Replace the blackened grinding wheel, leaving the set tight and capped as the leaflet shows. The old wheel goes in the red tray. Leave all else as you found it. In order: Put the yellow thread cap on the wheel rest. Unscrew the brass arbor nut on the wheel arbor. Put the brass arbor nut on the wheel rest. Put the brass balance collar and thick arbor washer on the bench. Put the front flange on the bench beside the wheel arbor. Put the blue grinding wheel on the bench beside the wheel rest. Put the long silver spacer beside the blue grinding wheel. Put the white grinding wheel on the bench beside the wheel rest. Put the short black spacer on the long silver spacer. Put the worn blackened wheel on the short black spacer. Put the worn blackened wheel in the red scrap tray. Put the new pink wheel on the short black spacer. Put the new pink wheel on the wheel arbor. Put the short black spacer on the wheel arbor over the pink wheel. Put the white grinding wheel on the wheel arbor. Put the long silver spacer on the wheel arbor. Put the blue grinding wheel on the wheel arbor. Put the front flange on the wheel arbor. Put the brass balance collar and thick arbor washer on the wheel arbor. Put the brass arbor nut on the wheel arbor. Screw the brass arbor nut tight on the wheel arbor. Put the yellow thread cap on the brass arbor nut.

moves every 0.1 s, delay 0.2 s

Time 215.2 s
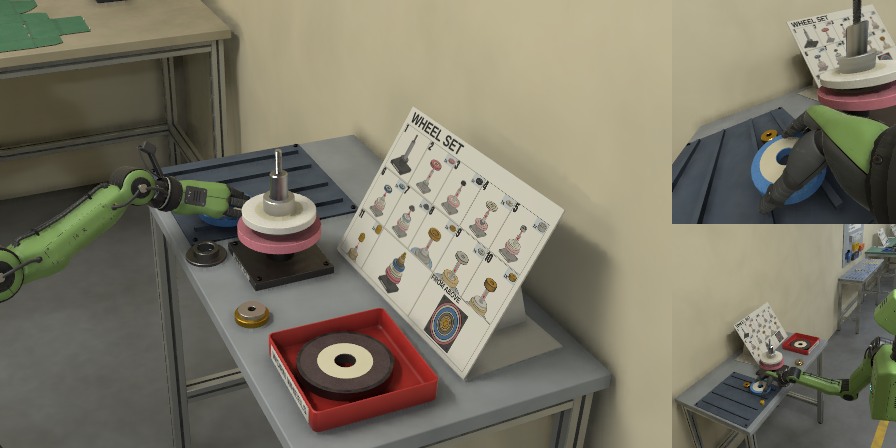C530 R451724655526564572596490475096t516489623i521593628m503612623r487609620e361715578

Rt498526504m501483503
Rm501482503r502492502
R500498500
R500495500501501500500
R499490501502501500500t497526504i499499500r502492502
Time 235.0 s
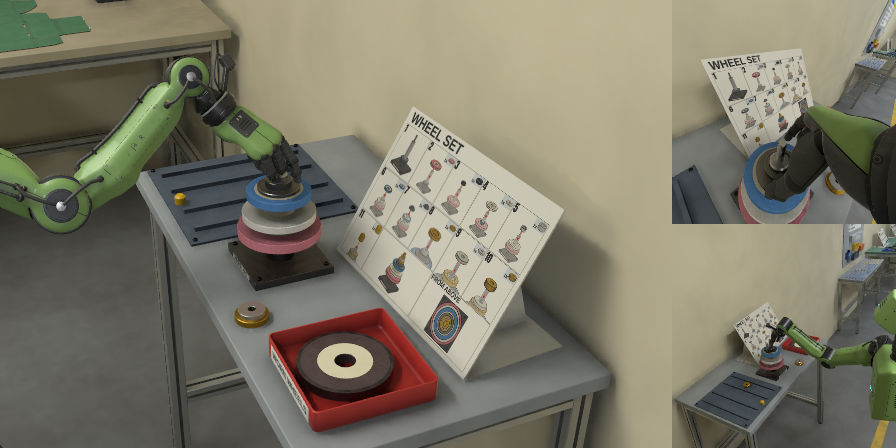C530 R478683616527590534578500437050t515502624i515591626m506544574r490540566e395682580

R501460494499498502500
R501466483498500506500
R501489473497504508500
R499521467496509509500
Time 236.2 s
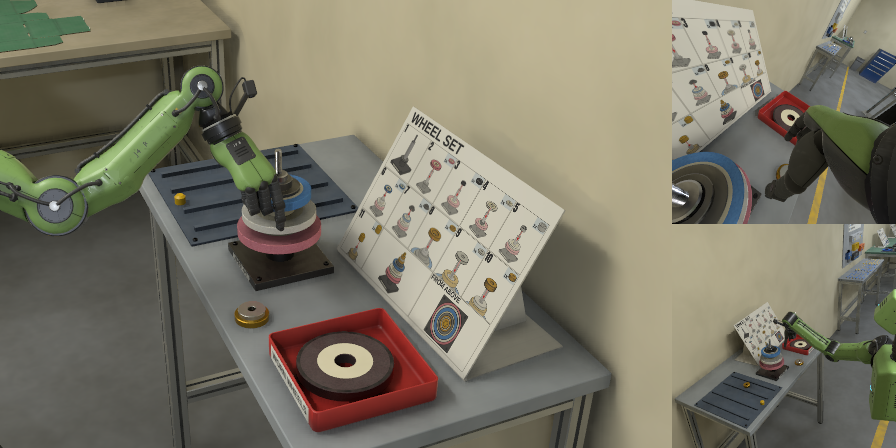C530 R474692586513598516555506417049t515503624i515591626m506544574r490540566e396679568

R492544480496506502500
R495534490498503501500
R498521497
R499509500500500500500
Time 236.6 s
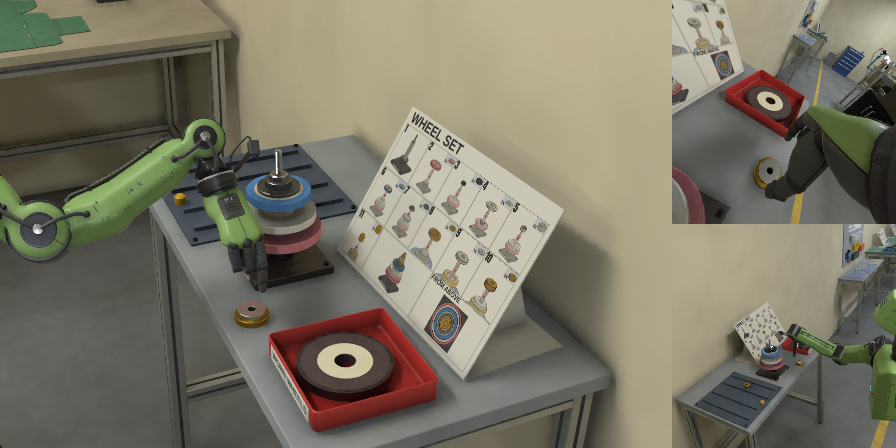C530 R470712573510599505543500409049t515503624i515591626m506544574r490540566e391686560

hold
hold
hold
hold
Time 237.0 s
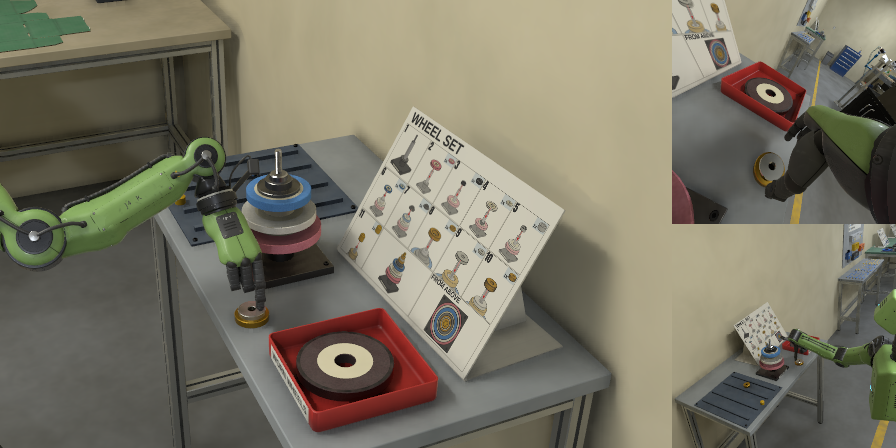C530 R469717572510599504542500409049t515503624i515591626m506544574r490540566e389688560

hold
R501500500
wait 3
R500507501
R499515501500499500500
R499521500
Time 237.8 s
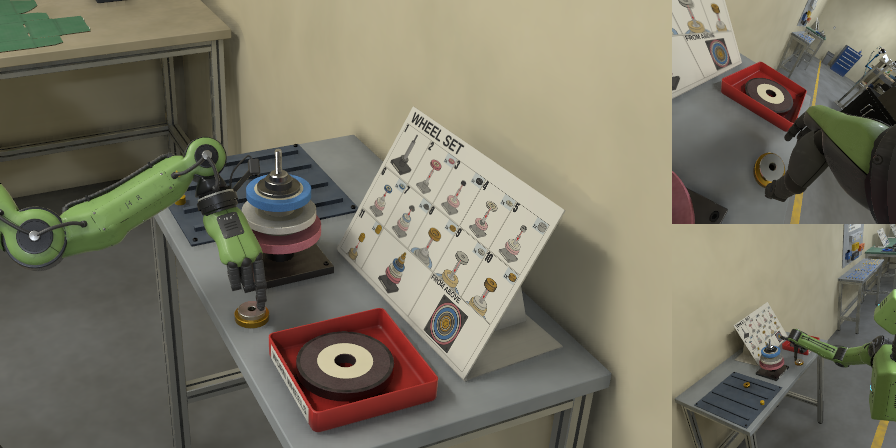C530 R469717572510599505542500409049t515503624i515591626m506544574r490540566e389688560

R499522500500498500500
R500519500500498500500
R500514501500498500500
R500508500
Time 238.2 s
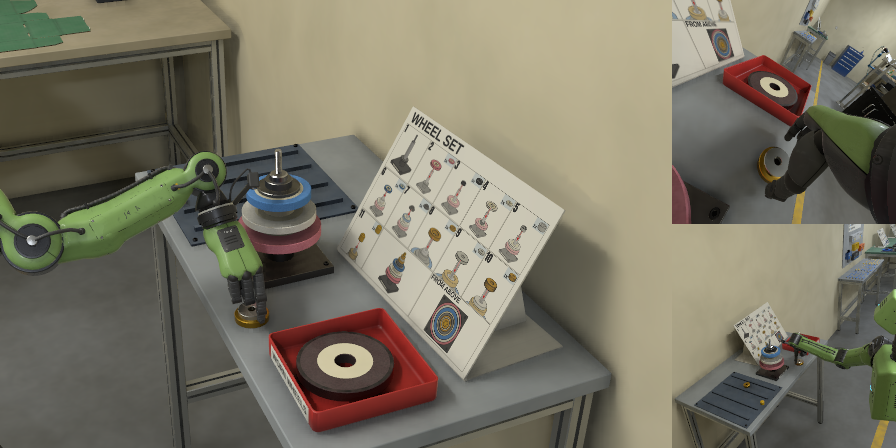C530 R469725572509599505543500410049t515503624i515591626m506544574r490540566e388691560

hold
hold
hold
Rt500508500i500493500
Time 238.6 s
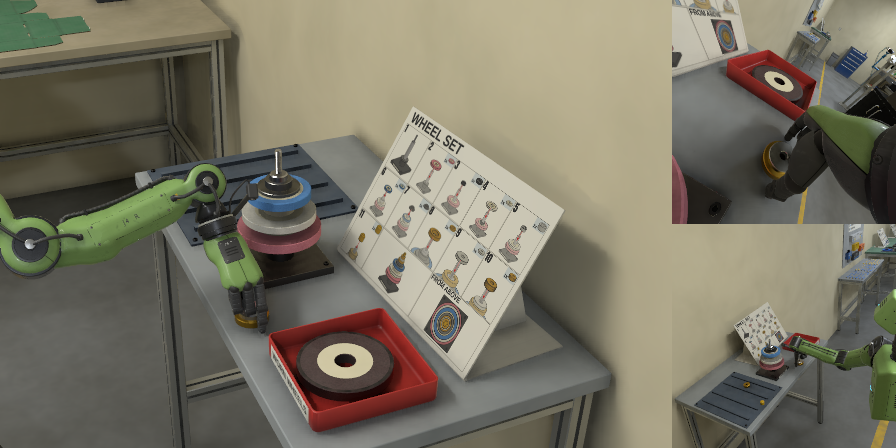C530 R469729572509599505545500411049t515503624i515591626m506544574r490540566e387692560

Rt500511500i500489500
Rt500511500i500490500
Rt500510500i500489500
Rt500499500i500499500
Rt501507499i501492499m500500499r500500499
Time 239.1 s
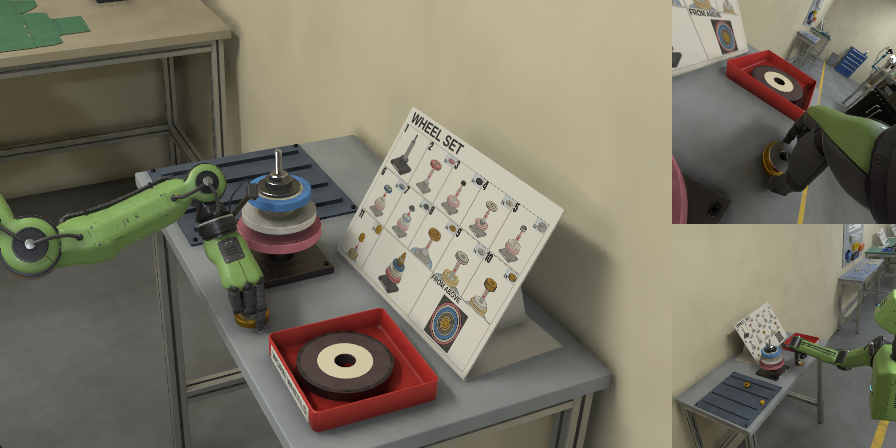C530 R469729572509599505545500411035t515512625i515581626m506544574r490540566e387692560

Rt502516498i502484498m500500497r500500497
Rt502522497i502479496
R500497501m500500497r500500497
R500491501500501500500t501523496i502477495m500500497r500500497
R500482500500502500500m500500497
R500472500500503499500i502478496m500500497r500500497
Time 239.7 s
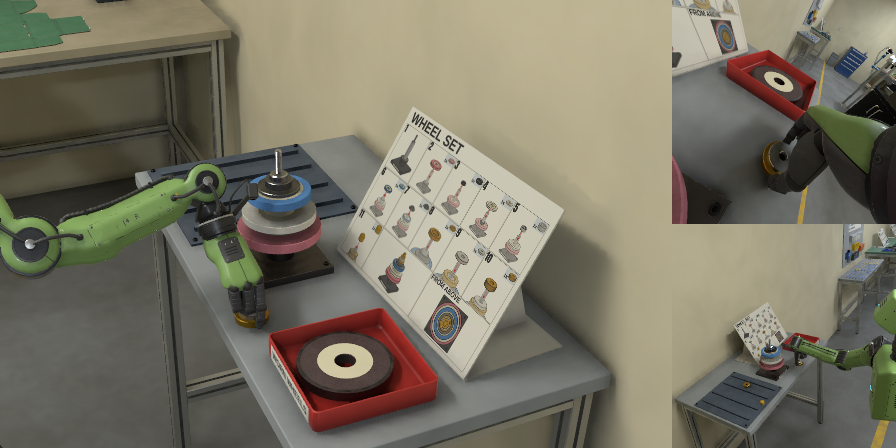C530 R469728572509599505545500411034t515513625i515579625m506544570r490540562e387692560

R500461504500500500500m500500497r500501497
R501452510500495500500
R503447518500488500500m500500497r500501498
R505448526500482500500
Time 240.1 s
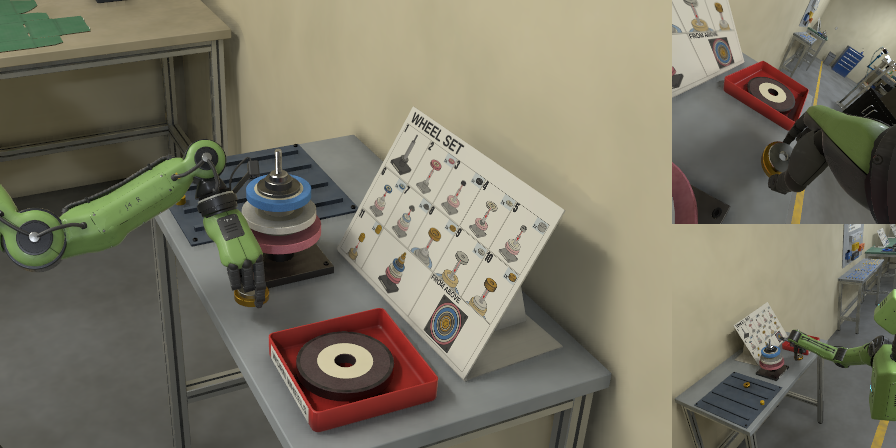C530 R469716573509599505544500410033t515513624i515579625m506544566r490541558e389689560

R507449531500478500500
R507449534500477500500m500501498r500501499
R507449534500477500500
R507449535500476500500
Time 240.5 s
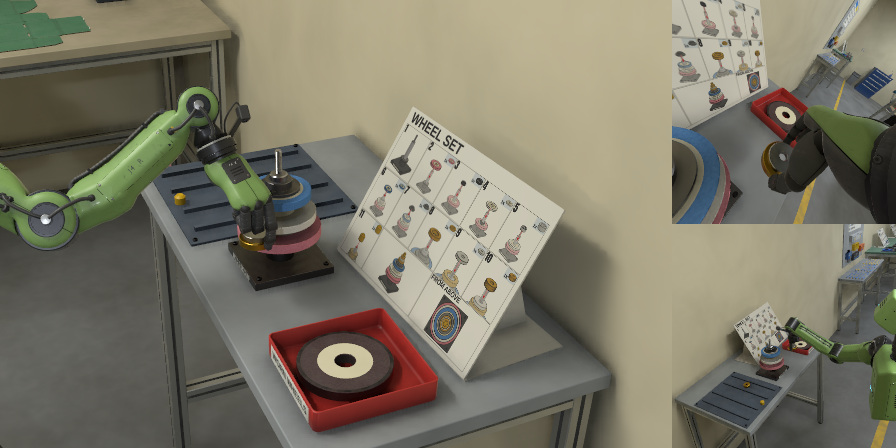C530 R472695584508599507566500425033t515513624i515579625m506544564r490542557e394682565

R507449535500476500500
R508448535500477499500
R508448535500477499500
R507448535500477500500
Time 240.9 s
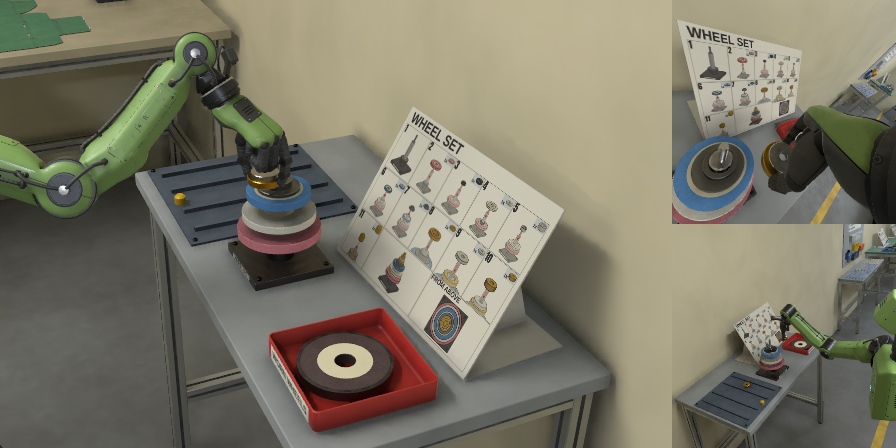C530 R475674598505599509587501451034t515513624i515579625m506545563r490542556e399673575

R506460534500480500500
R506482532500485499500
R505511525
R503535513500502500500
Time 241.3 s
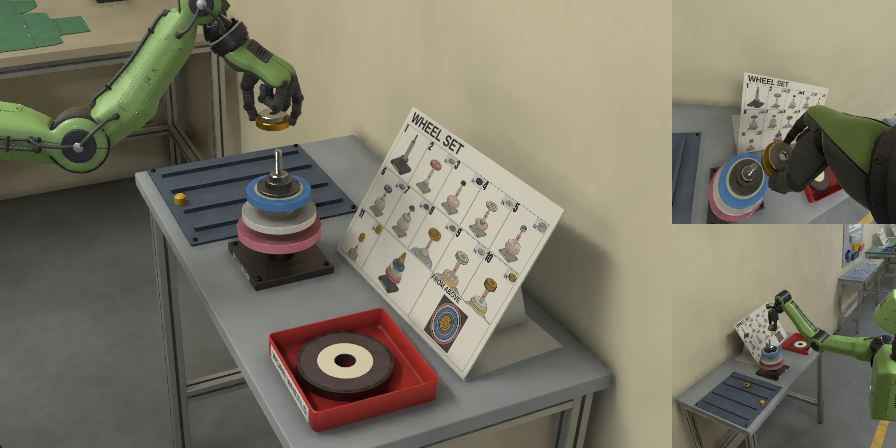C530 R478657612502599510598500479034t515513624i515579625m506545563r490542556e403659588

R501543503500506500500
R500534500500506500500
R499519500
hold
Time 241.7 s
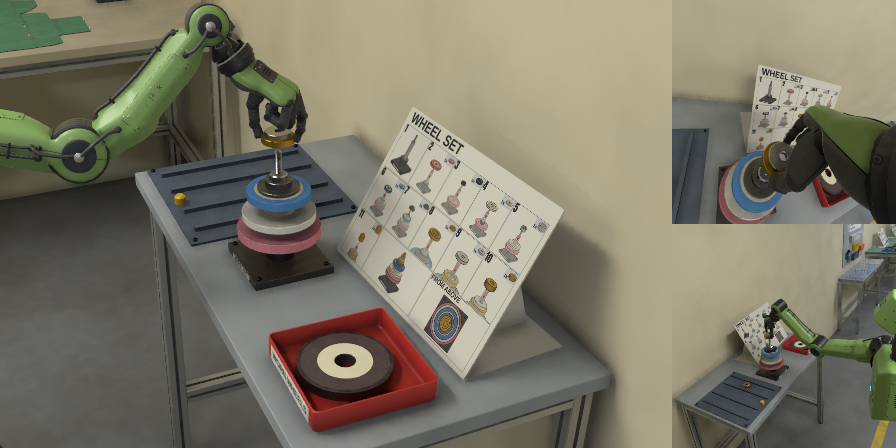C530 R479670616502599510598500478034t515513624i515579625m506545563r490542556e401665590

R499500500
hold
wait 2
R499500500501502500500
R499502500502503499500
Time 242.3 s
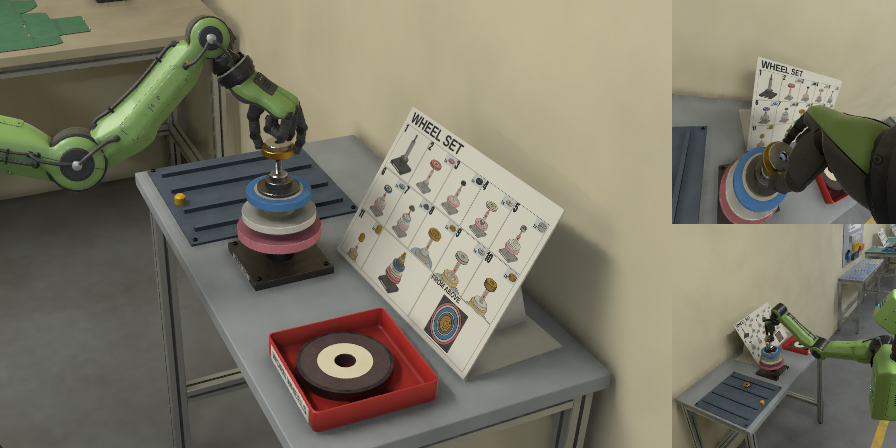C530 R479674616502599510597500476034t515513624i515579625m506545563r490542556e400668589

R499504499501503499500
R500505499501502500500
R500506499
R499506500500501500500
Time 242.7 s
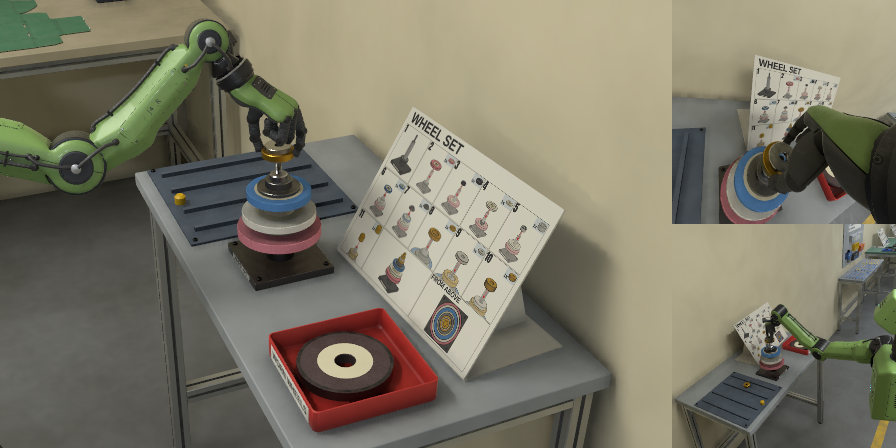C530 R479675616503599512596500473034t515513624i515579625m506545563r490542556e400670589

R499504500
hold
hold
hold
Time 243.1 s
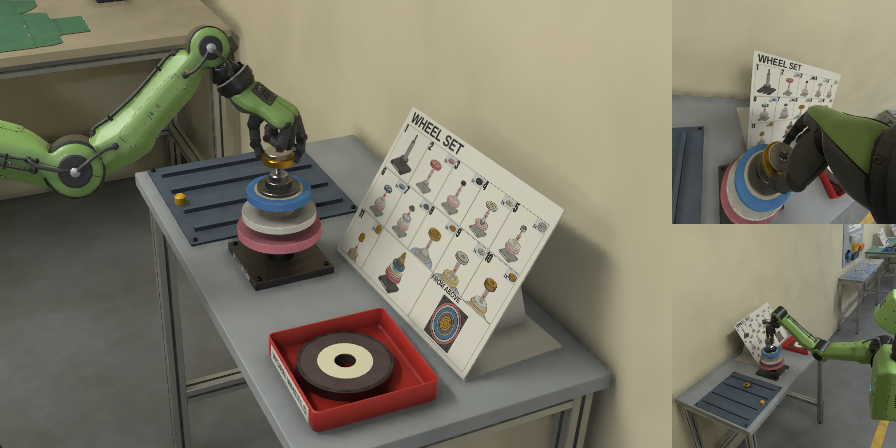C530 R479678616503599512596500472034t515513624i515579625m506545563r490542556e399671588

hold
R499498500
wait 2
R499503500
R498508500500501500500
R498512500
R499511501500501500500
R499510501500501500500
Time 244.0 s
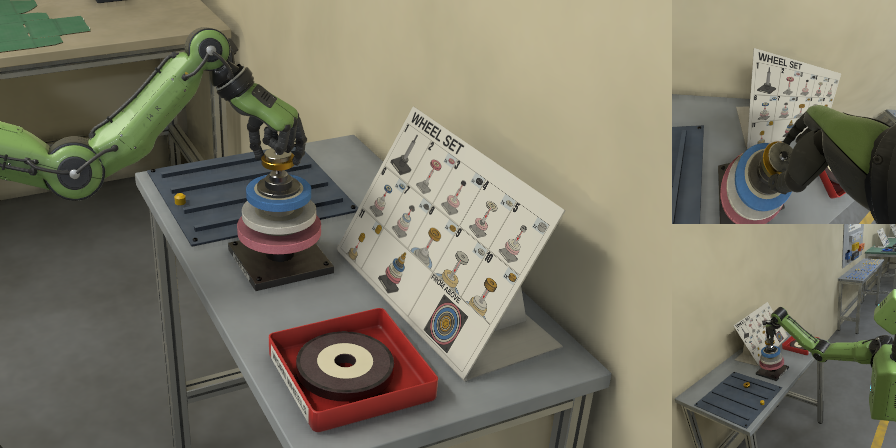C530 R479679616503599512596500471034t515513624i515579625m506545563r490542556e399672588

R499508500
R499507500500501500500
R500506500
hold
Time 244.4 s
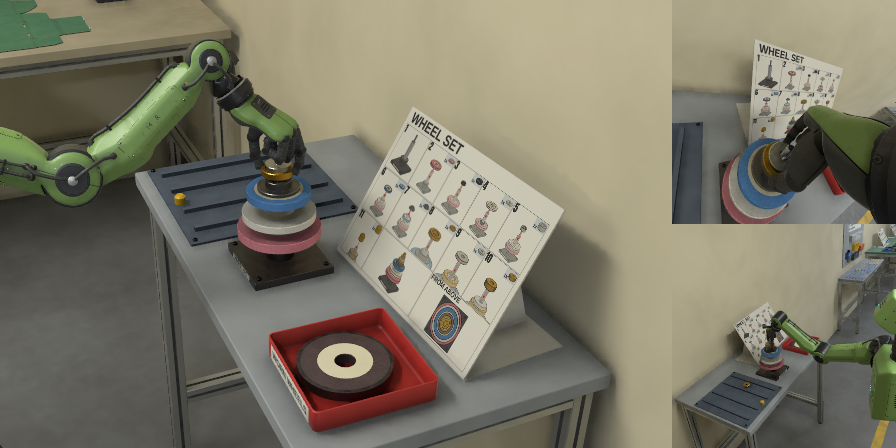C530 R479684616503599512595500470034t515513624i515579625m506545563r490542556e398675587

R499501500
R499499500
hold
R499500500t500517497i502482497
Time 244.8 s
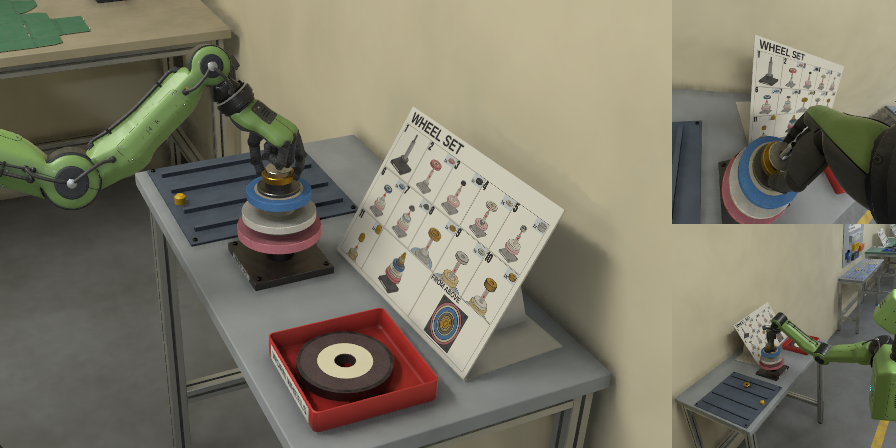C530 R479686616503599512595500469034t515514624i515580625m506545563r490542556e397676587

Rt500506500i501494500
Rt500499500i500501500
Rt500498500i500502500
Rt500497500i500503500
Rt500496500i500503500
Rt500492500i500508500m500499505r500499504
Ri500506500m500499506r500498506
Rm500500506r500498507
Rm500500506r500499505
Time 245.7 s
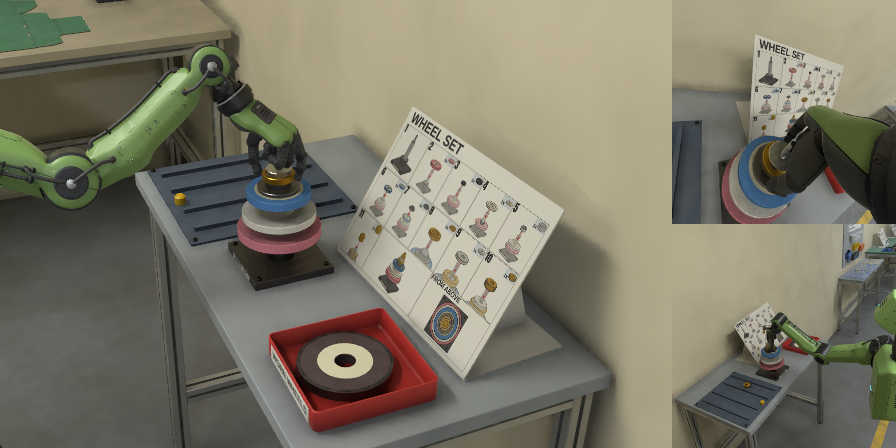C530 R478686616503599512595500469042t515508624i515586626m506545563r490542557e397676587

R500498500m500500505r500500504
R500490500500499500500m500499504
R500480500500498500500
R500469500500497500500t500501500m500500501
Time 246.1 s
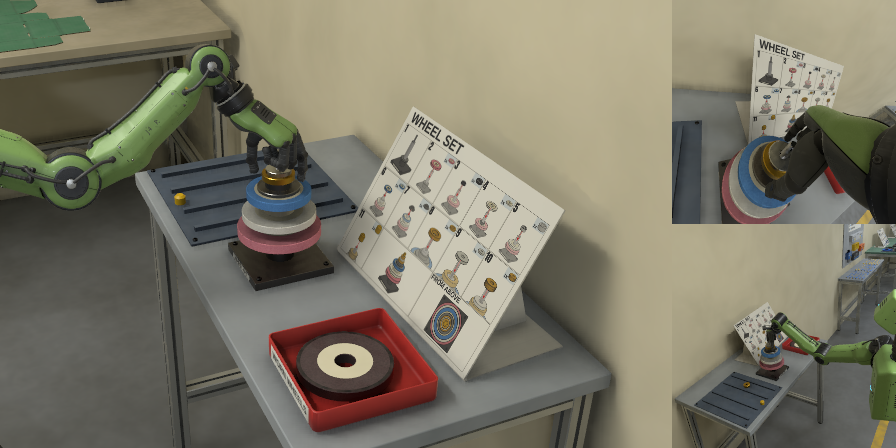C530 R479686616503599512595500469048t515503624i515590626m506544572r490540565e397676587

R500464501500496500500
R501465507500493500500
R502475516499489500500
R503501529497486500500
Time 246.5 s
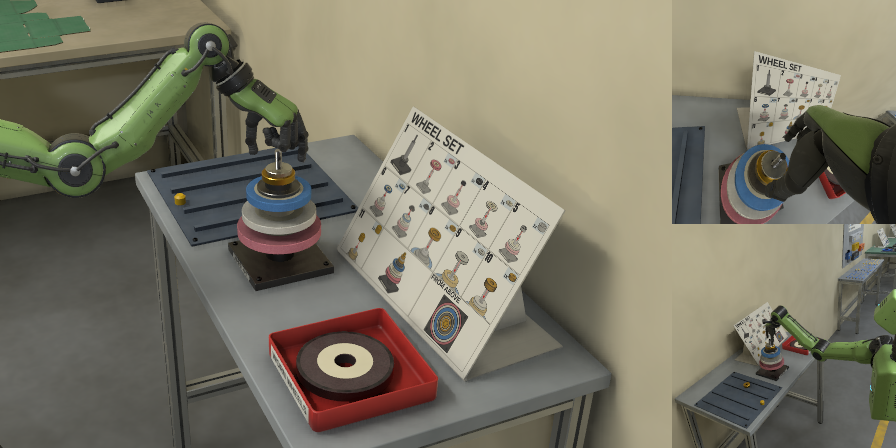C530 R479675616503599512596500473048t515504624i515590626m506544574r490540566e400669589

R504527539496484500500
R502543545496484500500
R500544545497484500500
R496544545497485499500
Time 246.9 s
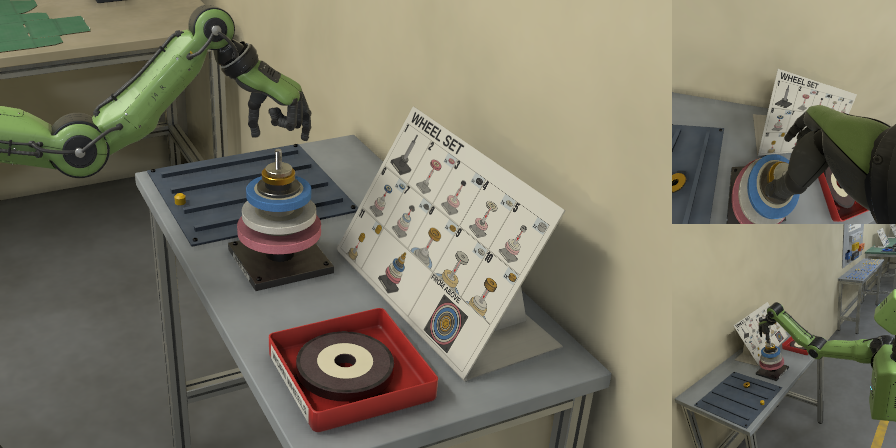C530 R480674627501600509600500491048t515504624i515590626m506544574r490540566e400665596

R493544544497485499500
R489545544498485499500
R487543543498485499500
R485542540498486499500
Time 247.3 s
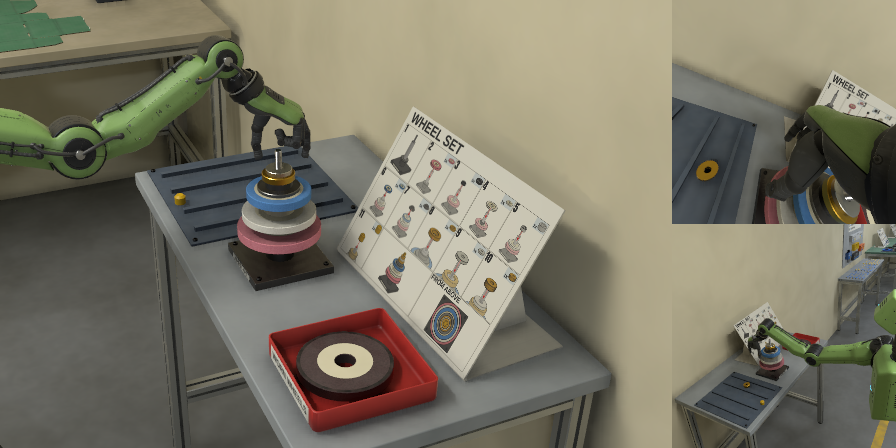C530 R479692645499600504599500514048t515504624i515590626m506544574r490540566e395670604

R485538536498487499500
R487528527499491499500
R490518518500494500500
R495510510500497500500
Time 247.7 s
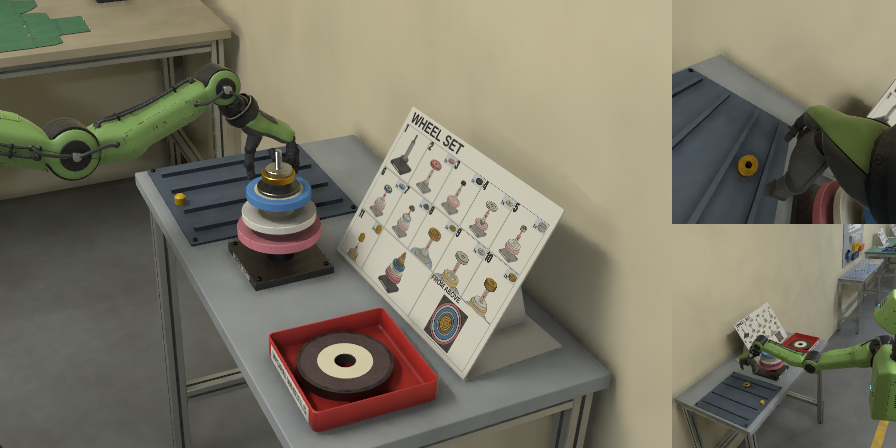C530 R473709661500600500594500534048t515504624i515590626m506544574r490540566e390675612

hold
hold
hold
R499507500t500504500i500497500
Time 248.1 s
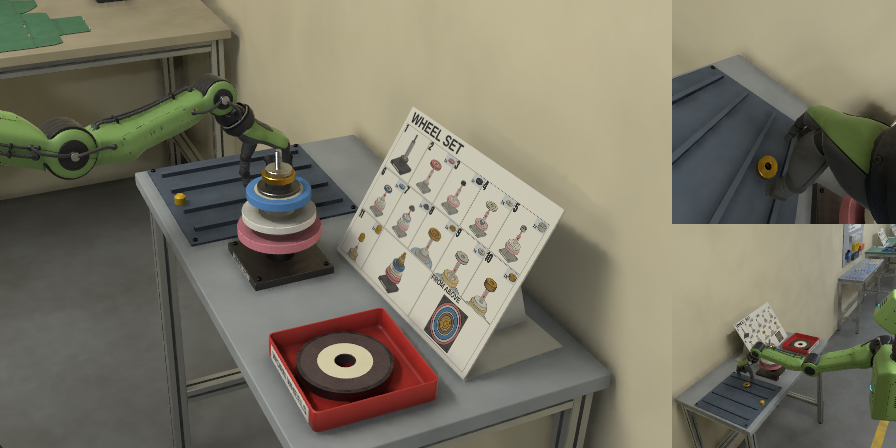C530 R471715666500600500592500539048t515504624i515590626m506544574r490540566e389675614

R499516501t500505500i500496500
R499523500500499500500i500496500
R500523500t500504500i500496500
R499520500t501504500i501496500
R499515500t500502500i500498500
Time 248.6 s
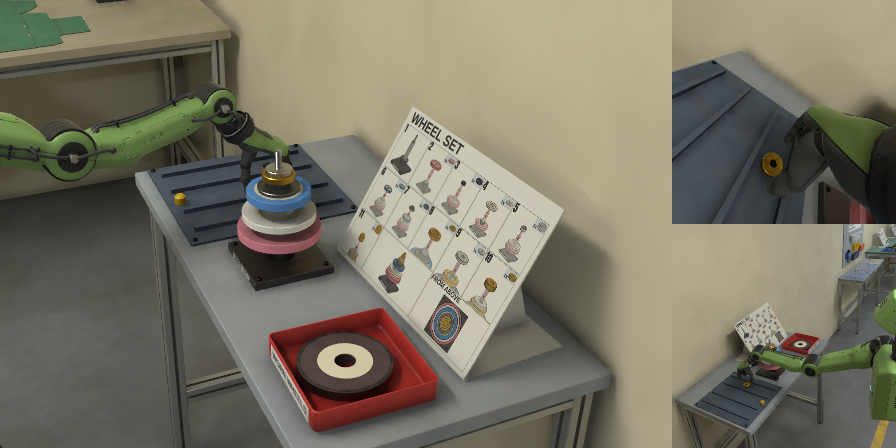C530 R470720666500600500592500539042t515508624i515586626m506544574r490540566e388677614

R500508500t500507500i500493500
Rt500499500i499500500
Ri500501500
Rt500497500
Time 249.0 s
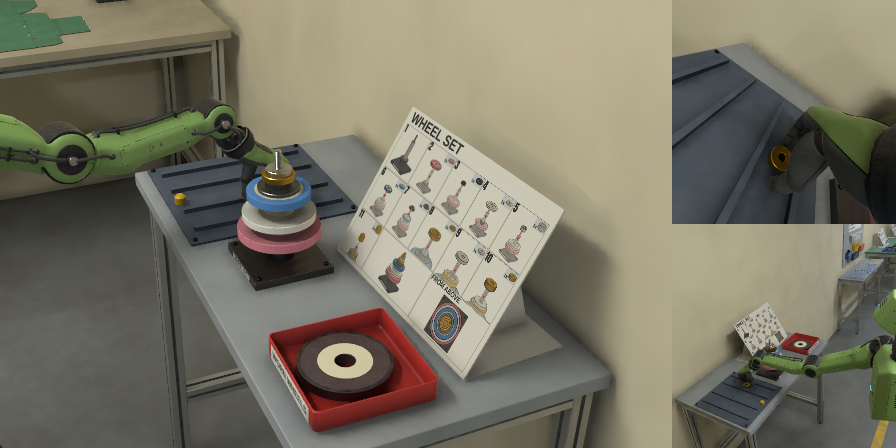C530 R470727666500600500592500540036t515512624i515582626m506544574r490540566e388678614

Rt500504500i500495500
Rt500512500i500488500
Rt500512500i500488500
Rt500511500i500488500
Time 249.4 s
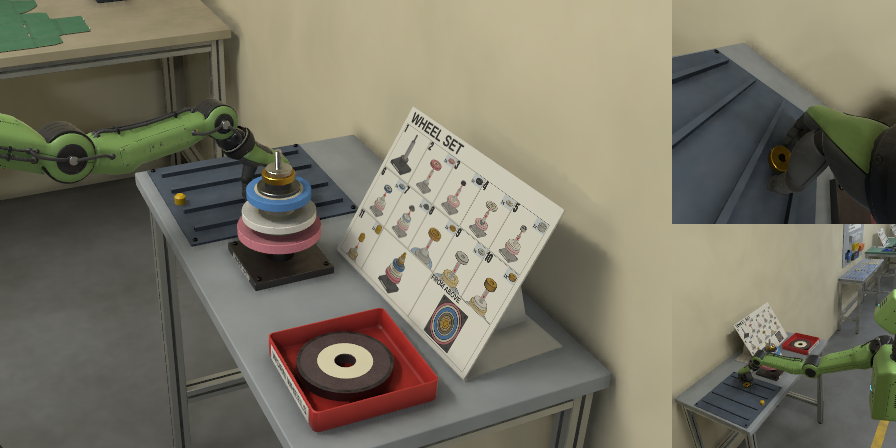C530 R470727666500600500592500540036t515512624i515581626m506544574r490540566e388677614

Rt500509500i500497500
Rt501502499i501494498
Rt501506498i502489497m500500497r500500497
Rt501510497i502485496
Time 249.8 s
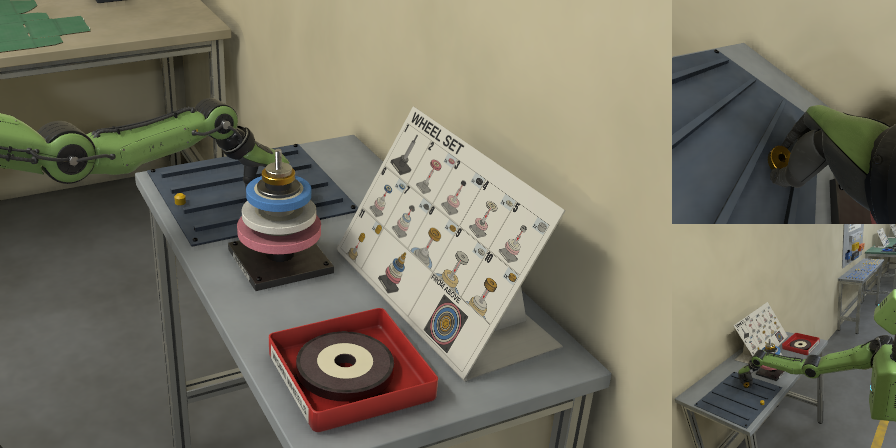C530 R470727666500600500592500540021t515522625i515571626m506544574r490540566e388677614

R500499500i501488497m500500497r500500497
R499494500t500513497i501487497m500500497r500500497
R500487500m500500497
R500476500m500500497r500500497
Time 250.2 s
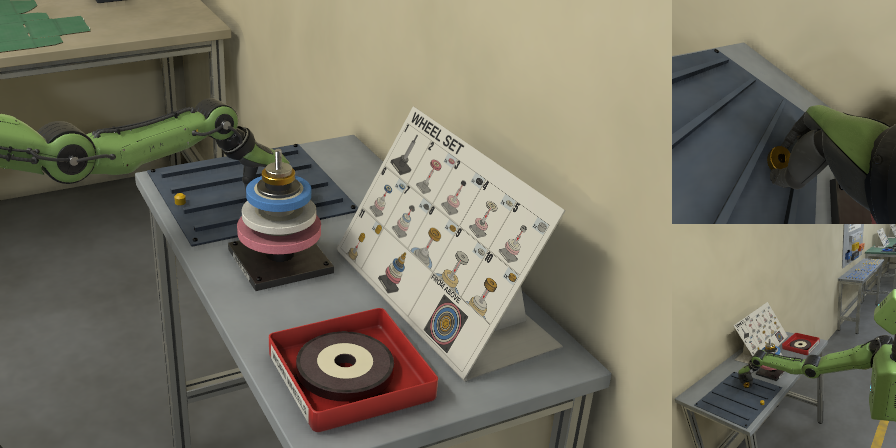C530 R470727666500600500592500540020t515521624i515569625m506544571r490541563e388677614

R500466499500501500500m500500497r500501497
R502456491500503500500
R504450481500506500500m500500497r500501497
R506448469500509500500
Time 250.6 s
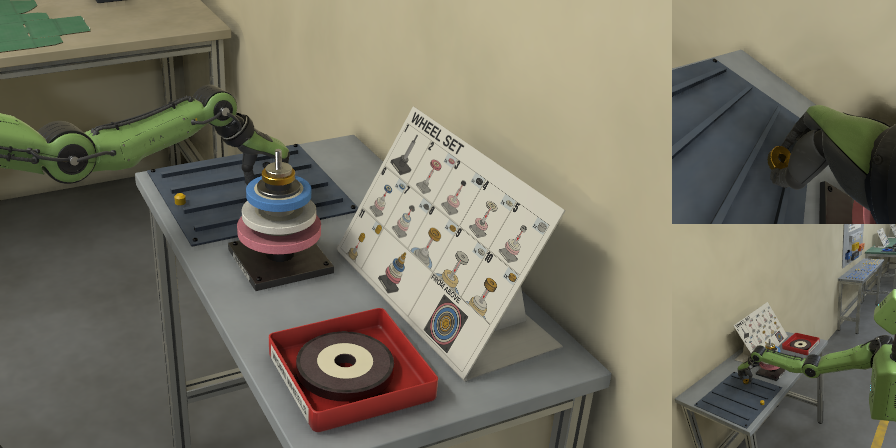C530 R470718666500600500592500539020t515522624i515569625m506544567r490541559e388677613

R506450461500511500500
R507452457500512500500m500501498r500501499
R508452456500512501500
R508452456500511501500
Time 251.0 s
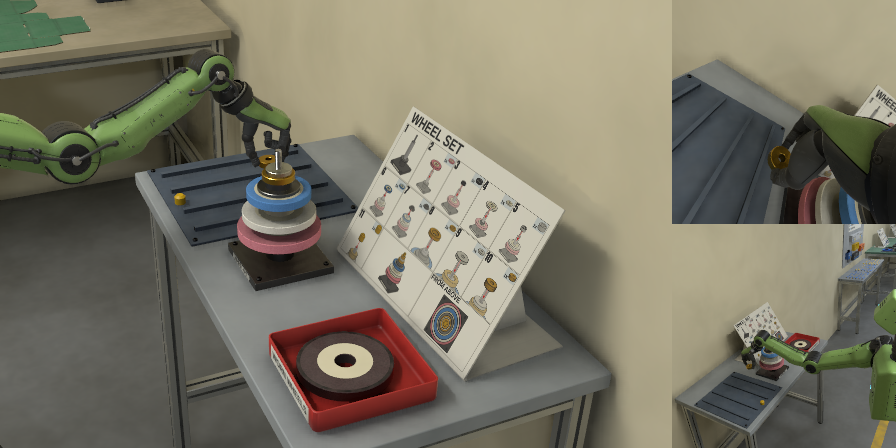C530 R472698654501600500596499528020t515522624i515569625m506544564r490542556e392675608

R507452456500510500500
R507452456500509500500
R507454456500509501500
R507467456500509501500
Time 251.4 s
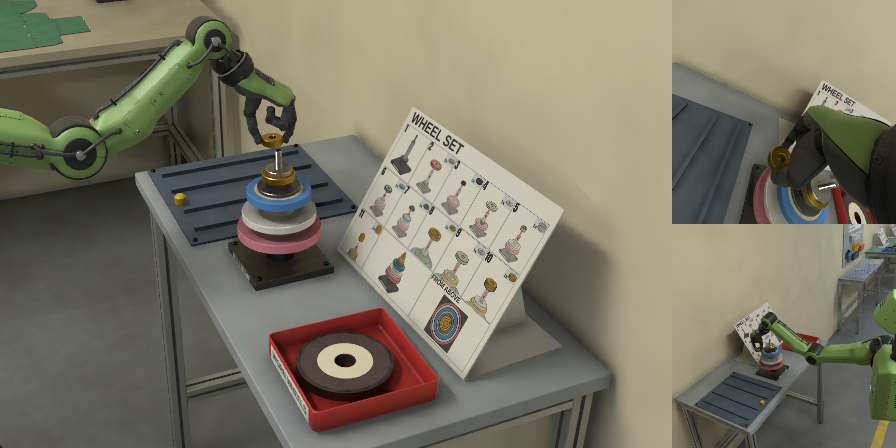C530 R476678637501600500599499513020t515522624i515569625m506545563r490543556e397668601

R506484460500510500500
R504503474499508500500
R501515488499505500500
R500514498
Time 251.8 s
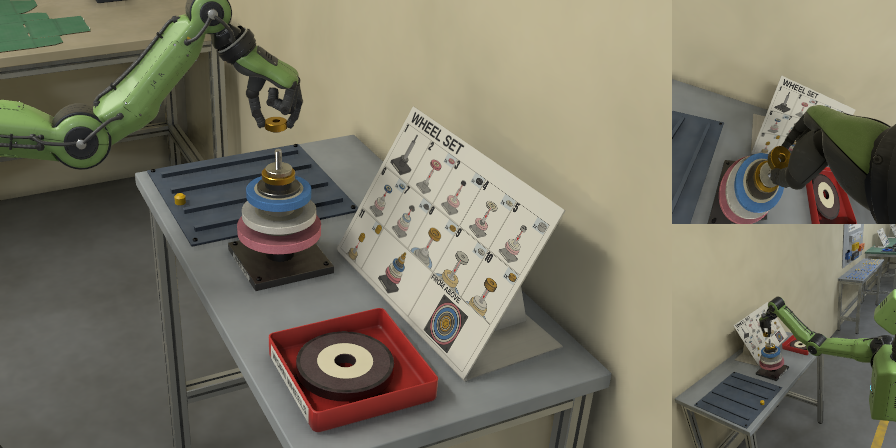C530 R478664619500600501600500499020t515522624i515569625m506545563r490543556e402661594

R499506500500501500500
hold
R499499499
hold
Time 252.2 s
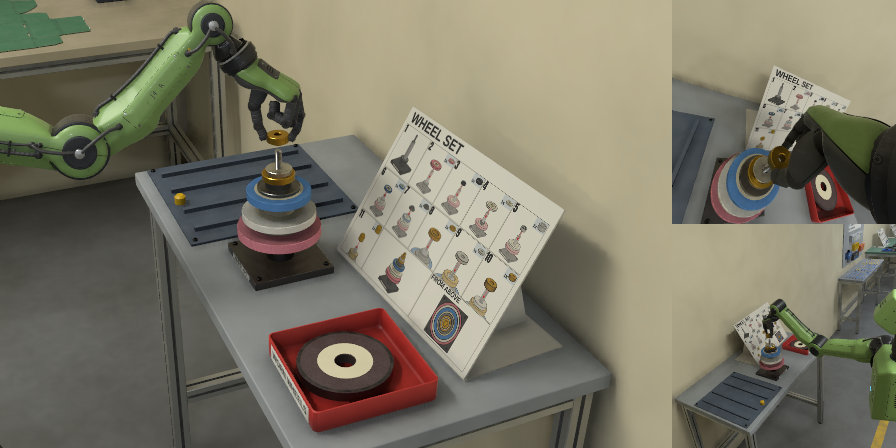C530 R479669617500600500600500494020t515522624i515569625m506545563r490543556e401664591

hold
hold
R500500500
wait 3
R500503500500500499500
R500507500500501499500
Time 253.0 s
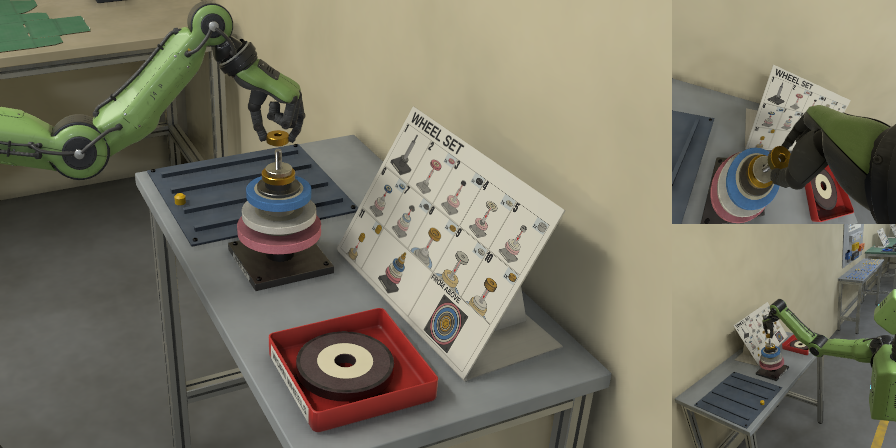C530 R479669616500600500600500494020t515522624i515569625m506545563r490543556e401664591

R500509500500501499500
R500507500500501499500
R500507500
R500506500500501500500
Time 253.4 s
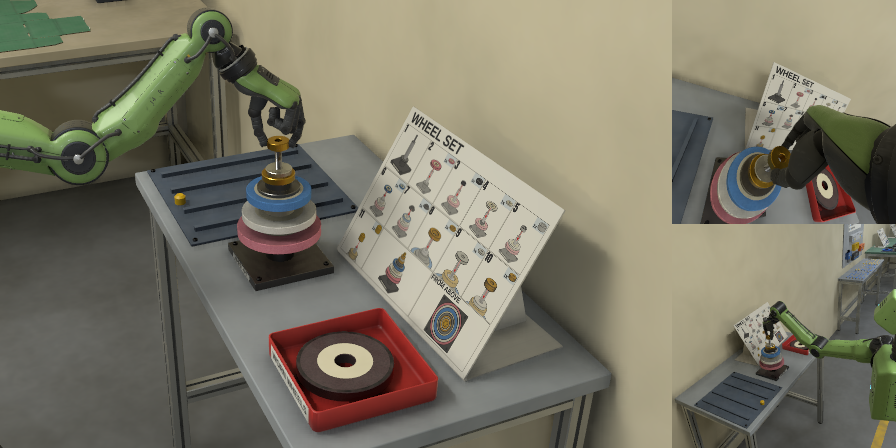C530 R479672616501600500600499493020t515522624i515569625m506545563r490543556e401666591

R500504500
hold
hold
hold
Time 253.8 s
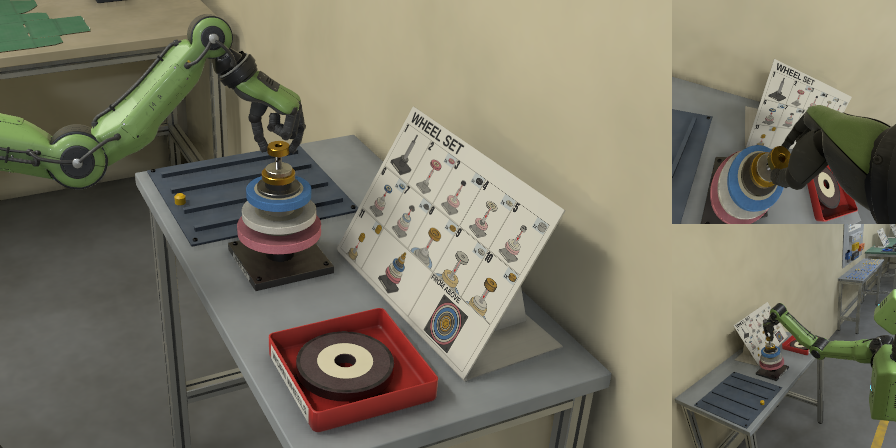C530 R479674616501600500600499492021t515522624i515569625m506545563r490543556e400668590

R500505500500501500500
R500511500
R499513500500501500500
R499510500500501500500
hold
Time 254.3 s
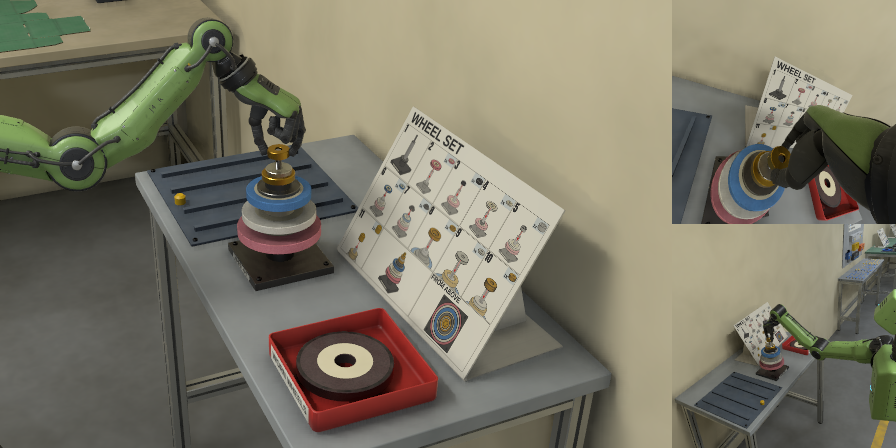C530 R479676616501600500600499491021t515522624i515569625m506545563r490543556e400669590

R500501500
hold
hold
R499502500t500510498i502490498
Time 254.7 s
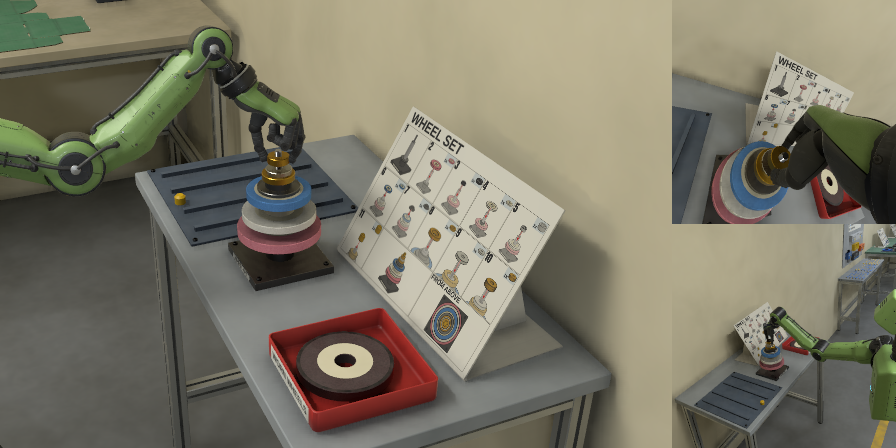C530 R479679616501600500600499490020t515522624i515569625m506545563r490543556e399670589

R499503500t500503500i501497500
Rt500499500i500501500
R499502500t500497500i500502500
R498502500500501500500t500496500i499503500
R497501500t500495500i500503500
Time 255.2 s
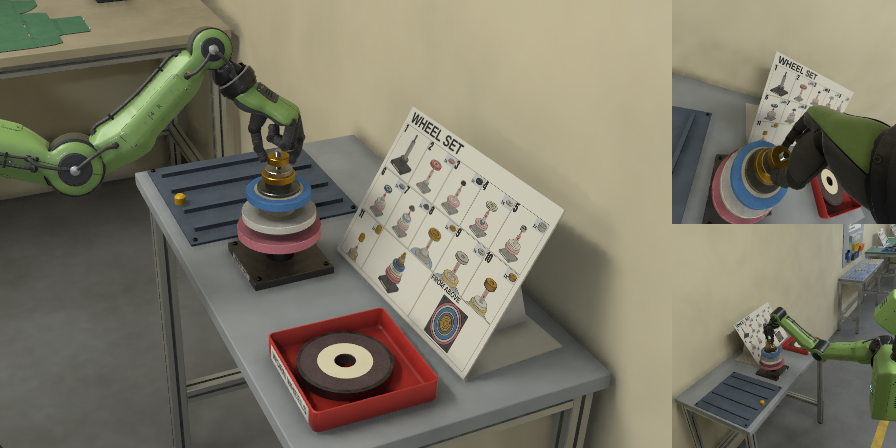C530 R479679616501600500600499490022t515521624i515571626m506545563r490543556e399671589

R497499500t500489500i500513499m500499505r500498504
R497499501t500485500i501521499m500498507r500497506
R497500501500501501500i500517499m500499509r500498508
R496500501i500507500m500500506
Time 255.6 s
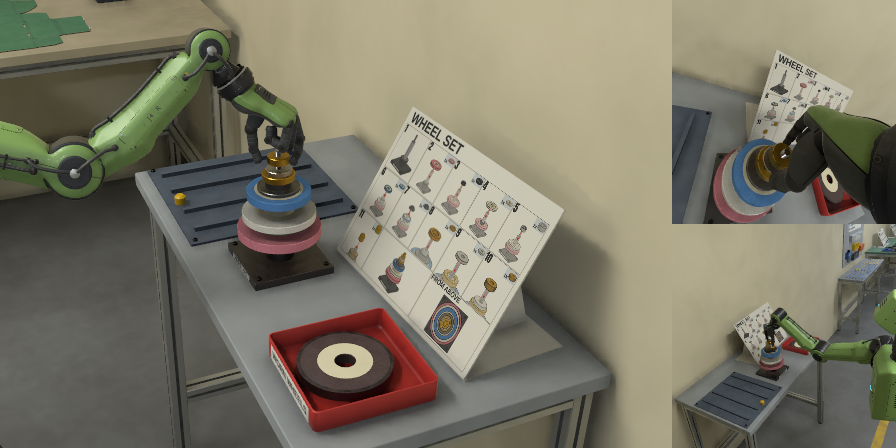C530 R478679616501600500599499489035t515513624i515580625m506544565r490541558e399672589

R496499500i500499500m500501504r500500504
R496499501
R497500501
R495500500500501501500m500500501
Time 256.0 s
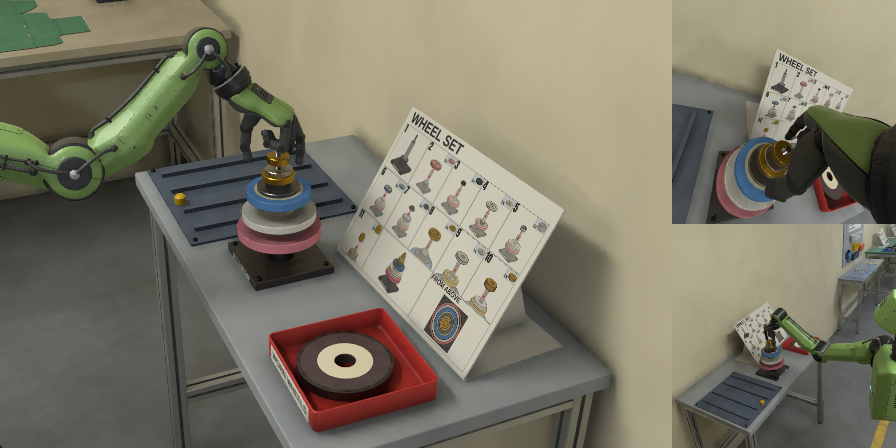C530 R476679617501600500599499489050t515503624i515592625m506544573r490540565e399672589

R487500494500504500500
R479500489500507500500
R475500491500506500500
R476500500i500495501
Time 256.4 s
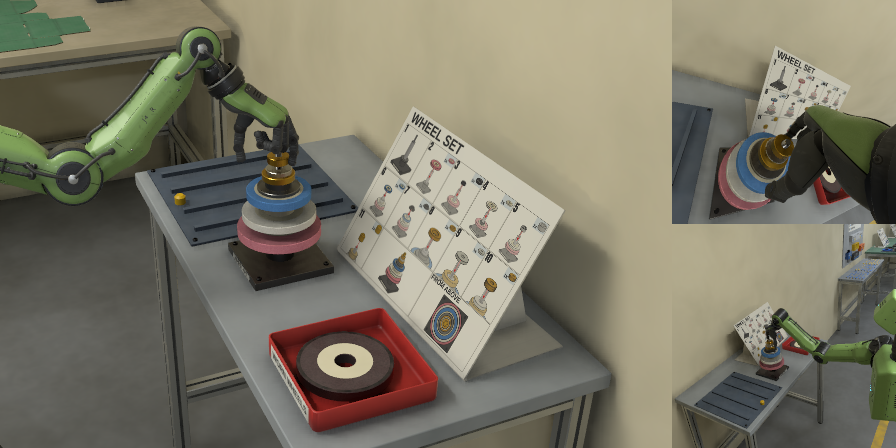C530 R473679615501600500599499485051t515503624i515593625m506544574r490540566e398674588

R481500511500498501500
R488500520500494501500i502492502
R499500524500491500500i504492502
R510501527500490500500
